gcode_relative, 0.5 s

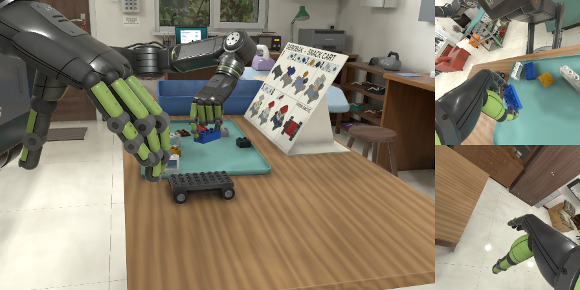R 402 -423 1046, 1 0 -100, 100 0 1, 96, tips 15 -12 123, 21 106 124, 4 106 125, -13 107 122, -28 104 102. L 465 215 891, 1 0 -100, 61 79 0, 40, tips 15 -9 125, 15 -82 125, 6 -45 63, -10 -43 56, -22 -42 51. Base. Camera 528 -783 1180, -4 95 -31, 100 4 2

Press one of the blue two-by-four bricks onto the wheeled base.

T1 G91 G1 X-0.1 Y-0.9 Z-0.3
T2 G91 G1 X5.0 Y-122.8 Z-7.9 A0.1 B-0.1 C-30.6 S24.4
